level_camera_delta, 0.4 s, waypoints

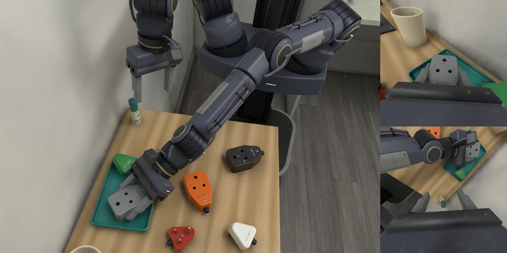R -87 485 530, -10 99 -9, -80 -14 -58, 72. L -160 683 338, -72 49 -50, -57 0 82, 60. Camera 708, 0 76 65, 100 0 0

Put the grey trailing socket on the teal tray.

R500500500500500500500 L500506500500500500490
